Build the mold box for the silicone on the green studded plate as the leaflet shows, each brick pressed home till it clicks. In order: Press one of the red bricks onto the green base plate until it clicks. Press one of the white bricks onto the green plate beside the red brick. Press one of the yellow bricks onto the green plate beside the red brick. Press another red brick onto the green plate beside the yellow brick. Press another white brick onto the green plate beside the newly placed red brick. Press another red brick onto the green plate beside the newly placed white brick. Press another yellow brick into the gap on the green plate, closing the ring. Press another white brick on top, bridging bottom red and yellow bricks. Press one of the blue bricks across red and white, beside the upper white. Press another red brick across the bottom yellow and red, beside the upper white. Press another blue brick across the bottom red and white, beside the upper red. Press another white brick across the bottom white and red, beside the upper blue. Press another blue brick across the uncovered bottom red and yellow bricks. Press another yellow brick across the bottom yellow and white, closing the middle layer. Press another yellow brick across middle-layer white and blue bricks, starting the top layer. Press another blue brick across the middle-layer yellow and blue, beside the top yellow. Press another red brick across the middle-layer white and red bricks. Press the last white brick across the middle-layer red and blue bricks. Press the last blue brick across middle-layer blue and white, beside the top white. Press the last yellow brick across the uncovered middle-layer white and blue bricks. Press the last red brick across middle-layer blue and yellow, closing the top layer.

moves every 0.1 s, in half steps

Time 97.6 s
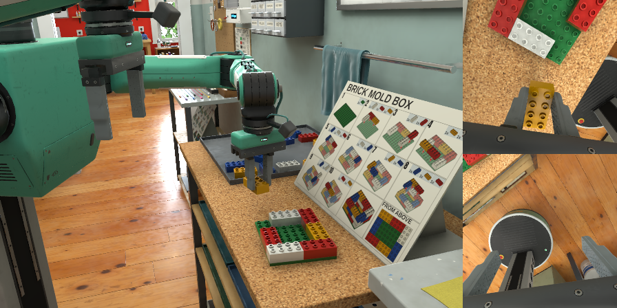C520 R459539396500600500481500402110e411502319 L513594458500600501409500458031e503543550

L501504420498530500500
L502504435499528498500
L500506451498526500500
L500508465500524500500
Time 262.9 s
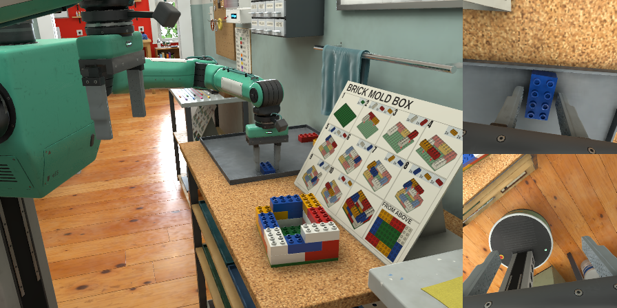C520 R459539396500600500481500402110e411503319 L523608522500600500401500484045e475550602

L498498500500500500460
L498498500500500498460
hold
L498488500
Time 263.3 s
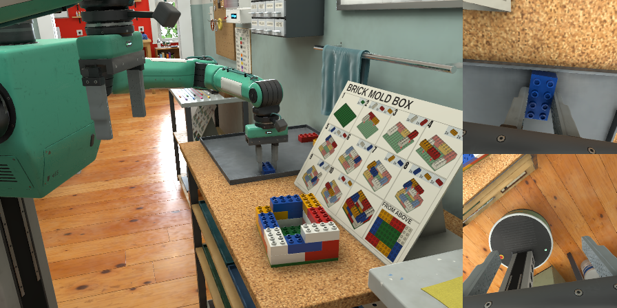C520 R459539396500600500481500402110e411503319 L523608522500600500401500484031e475550602

L500468500
L499452498
L498446491500502500500
L498450477500508502500e518480486
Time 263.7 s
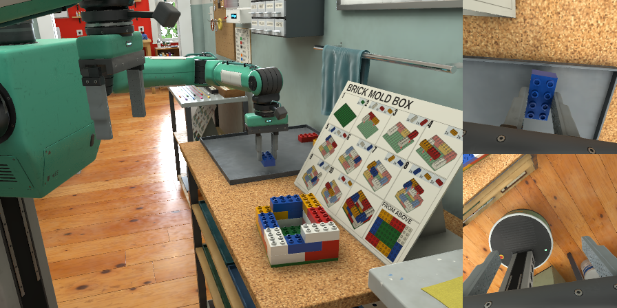C520 R459539396500600500481500402110e411503319 L523599521500600500401500485031e475548602

L500456459500518502500
L498466442500526500500
L498476425500534500500
L497480413500536500500
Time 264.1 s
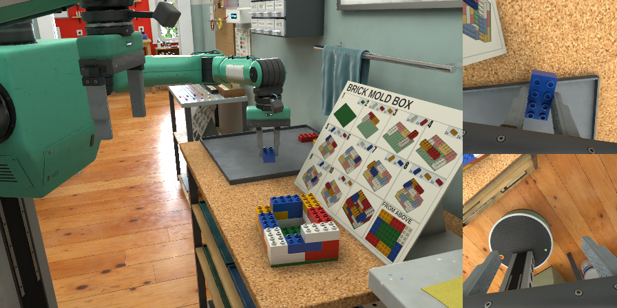C520 R459539396500600500481500402110e411503319 L523593510500600500400500502031e483546594

L498484403500538500500
L496486400499538498500e551496420
L496484400499538498500e547492417
L498484401498536500500e545492412
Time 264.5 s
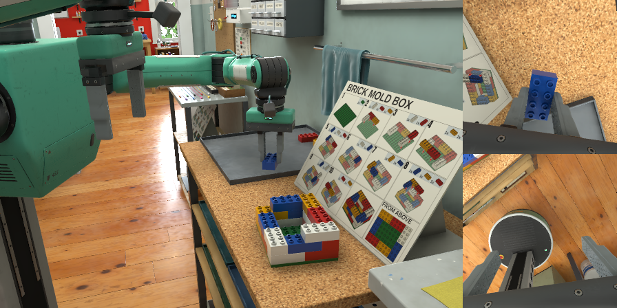C520 R459539396500600500481500402110e411502319 L522589486500600500405500532031e494545577

L496486400500538500500
L496484400500538500500
L498484403498538500500
L498488403498536500500
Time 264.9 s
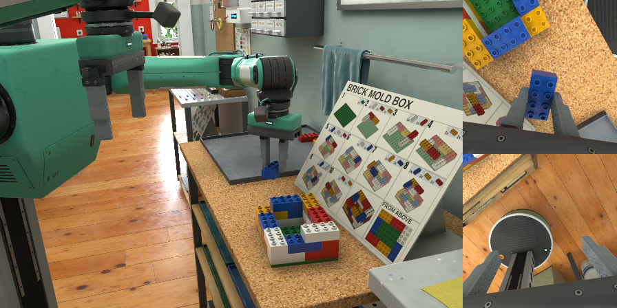C520 R459539396500600500481500402110e411503319 L522587468500600500416499554031e501543558

L496490400498536500500
L496490400499538498500e515486405
L498492401499538498500
L498494403498538500500
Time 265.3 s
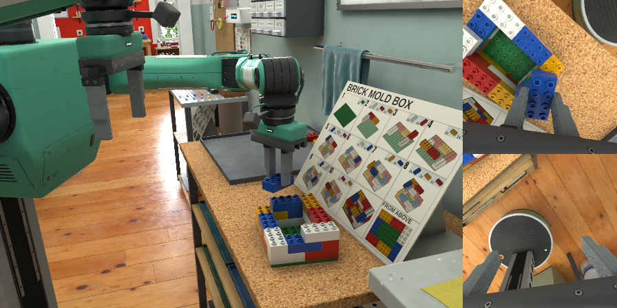C520 R459539396500600500481500402110e411502319 L522585444500600500437500577031e505541537

L496498402500538500500
L497498406498536500500
L497500415499536498500
L499502430499538498500
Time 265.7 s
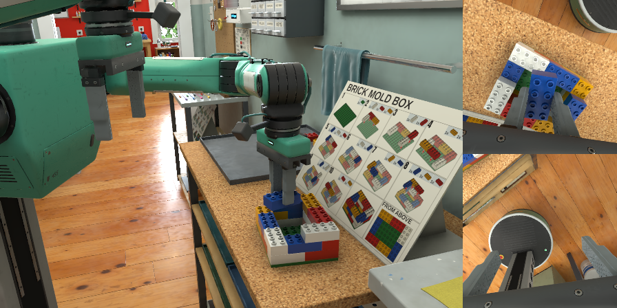C520 R459539396500600500481500402110e411502319 L522586426500600500457500590031e504541517

L498504442498538500500
L499506456498534500500e490498450
L499506469498530500500e492494465
L499508481498524500500
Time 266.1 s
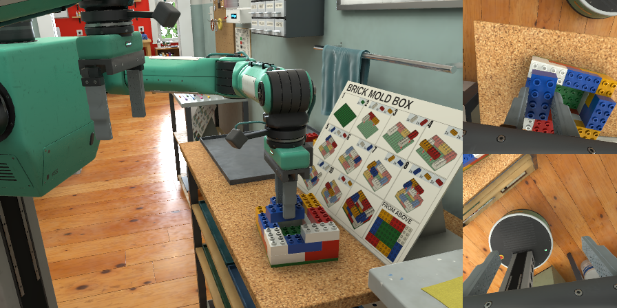C520 R459539396500600500481500402110e411502319 L522587415500600500483500599031e502540507

L499510489500516500500
L499506496500508500500
L498508500
L498508501
